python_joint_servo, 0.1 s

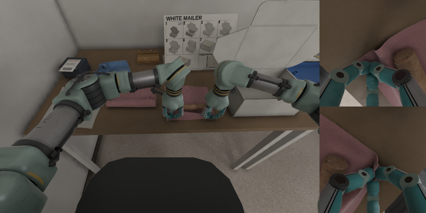R joints 76 45 -84 104 114 -107 -87, 485 -230 15, 0 1 -100, -100 0 0, 1, tips 0 -5 146, 7 7 146, -9 6 143. L joints 76 4 -84 84 -143 115 41, 484 -52 16, 0 0 -100, 100 0 0, 0, tips 0 2 147, 5 -7 148, -8 -5 142. Torso joints 307. Base. Head 0 50. Camera 103 -1 537, 64 0 -77, 0 -100 0
right.servo_j([1.322, 0.782, -1.462, 1.820, 1.981, -1.873, -1.518])
right.gripper.move(0.001)
right.move_thumb(0.000, -0.005, 0.146)
right.move_index(0.007, 0.007, 0.146)
right.move_middle(-0.009, 0.006, 0.143)
left.servo_j([1.324, 0.077, -1.460, 1.475, -2.497, 2.003, 0.717])
left.gripper.move(0.000)
left.move_thumb(0.000, 0.002, 0.147)
left.move_index(0.005, -0.007, 0.148)
left.move_middle(-0.008, -0.005, 0.142)
torso.move(0.307)
base.move(0.000, 0.000, 0.000)
head.move(0.001, 0.873)

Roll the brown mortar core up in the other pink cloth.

right.servo_j([1.318, 0.780, -1.464, 1.819, 1.979, -1.871, -1.516])
right.gripper.move(0.016)
right.move_thumb(0.000, 0.017, 0.132)
right.move_index(-0.019, -0.011, 0.125)
right.move_middle(0.009, -0.005, 0.130)
left.servo_j([1.319, 0.070, -1.462, 1.471, -2.499, 2.000, 0.721])
left.gripper.move(0.021)
left.move_thumb(0.000, -0.022, 0.131)
left.move_index(-0.023, 0.013, 0.124)
left.move_middle(0.009, 0.005, 0.130)
